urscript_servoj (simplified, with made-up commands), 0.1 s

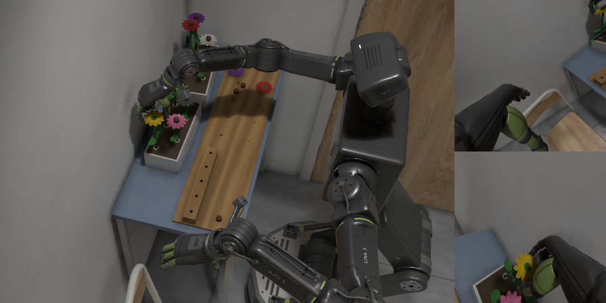R joints 79 13 -62 65 58 -72 18, 648 -17 991, 0 2 -100, 88 47 1, 39, tips 16 9 124, 15 81 125, 6 45 65, -10 42 57, -22 42 52. L joints 54 104 -38 116 93 -66 19, 382 448 1071, 0 0 -100, -100 0 0, 96, tips 15 12 123, 21 -106 124, 4 -106 125, -13 -107 122, -28 -104 102. Torso joints 396. Base. Camera 221 992 2254, 11 -60 -80, -97 -25 5
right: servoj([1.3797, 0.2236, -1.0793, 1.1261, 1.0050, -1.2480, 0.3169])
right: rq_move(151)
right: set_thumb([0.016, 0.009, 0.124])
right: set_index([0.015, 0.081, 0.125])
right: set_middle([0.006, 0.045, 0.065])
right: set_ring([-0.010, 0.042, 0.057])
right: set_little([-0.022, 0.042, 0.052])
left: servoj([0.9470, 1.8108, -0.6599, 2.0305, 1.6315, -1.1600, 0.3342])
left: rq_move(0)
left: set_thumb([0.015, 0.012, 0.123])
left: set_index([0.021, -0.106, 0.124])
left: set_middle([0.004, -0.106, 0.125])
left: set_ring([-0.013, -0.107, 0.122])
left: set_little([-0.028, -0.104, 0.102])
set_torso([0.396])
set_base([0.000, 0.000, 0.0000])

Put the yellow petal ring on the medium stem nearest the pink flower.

right: servoj([1.3798, 0.2238, -1.0793, 1.1272, 1.0051, -1.2485, 0.3173])
right: rq_move(147)
right: set_thumb([0.016, 0.007, 0.124])
right: set_index([0.015, 0.083, 0.125])
right: set_ring([-0.010, 0.042, 0.058])
right: set_little([-0.021, 0.041, 0.053])
set_base([0.000, 0.000, 0.0001])
